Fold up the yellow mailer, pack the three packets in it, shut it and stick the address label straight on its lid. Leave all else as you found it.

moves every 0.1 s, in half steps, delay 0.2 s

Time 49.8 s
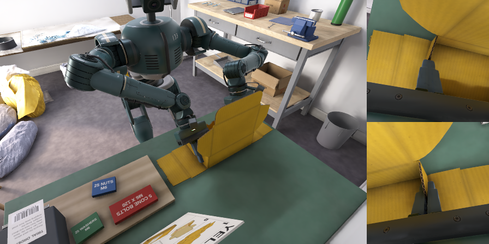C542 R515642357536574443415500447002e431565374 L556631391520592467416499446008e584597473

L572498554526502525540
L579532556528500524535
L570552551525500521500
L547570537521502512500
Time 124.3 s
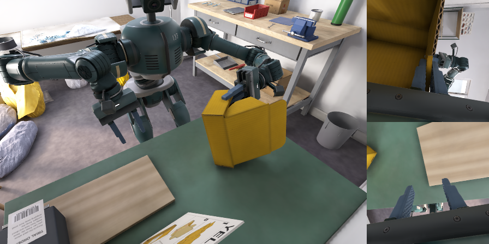C542 R462605353528595488417517447052e377567386 L527589372419516444474404511009e584601475

L512500523497470492500
L517500530497462492500
L517498527497462492500
L515498521496468495500
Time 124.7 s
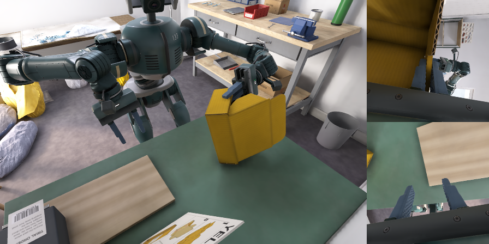C542 R462605353528595488417517447052e377567386 L528589375428517433469405508009e587599481

L512498516498474497500
L511500512499478496500
L511496512499480496500e501410524
L508498511500484497500e498426521
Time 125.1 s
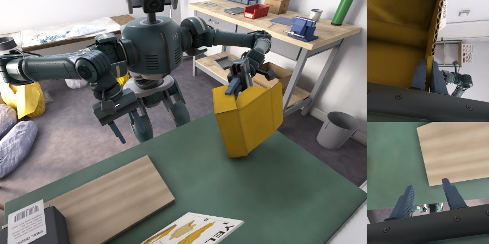C542 R462605353528595488417517447052e377567386 L532590379448519417465407501009e592585494

L506498511500488497500e499466516
L505500506500488497500e503502510
L506498505499486498500e504524505
L506500505499486498500
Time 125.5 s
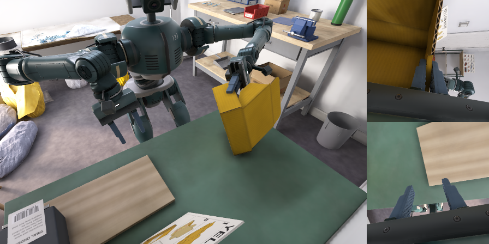C542 R462605353528595488417517447052e377567386 L534590381457520412463407496009e592576497

L509500506499488496500
L509500506499486496500
L514500509501476494500
L521504515502466493500
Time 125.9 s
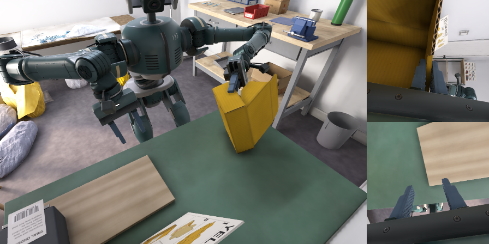C542 R462605353528595488417517447052e377567386 L535590382466521408462408493009e593581498

L520506510502462489500
L512510503504464485500
L506514498507470485500
L501514494508474484500
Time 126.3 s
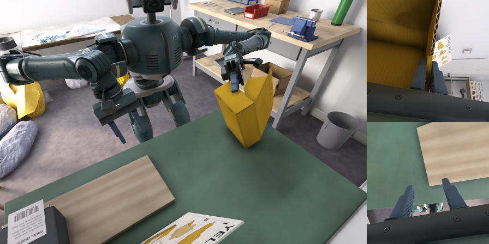C542 R462605353528595488417517447052e377567386 L539591384491523403460410482010e593587497

L481520484512484479500
L459528471517494473500
L449536465522500469500e464470415
L451542467523500468500
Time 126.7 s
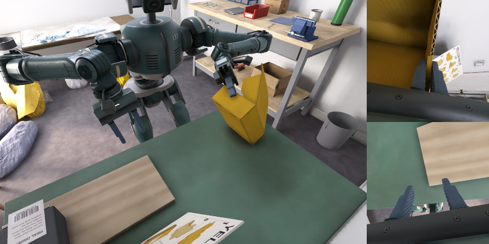C542 R462605353528595488417517447052e377566386 L535595381510530405450419469009e588585481

L456546470522500469500
L456548470522500469500
L460552472522500469500
L460552472520500470500
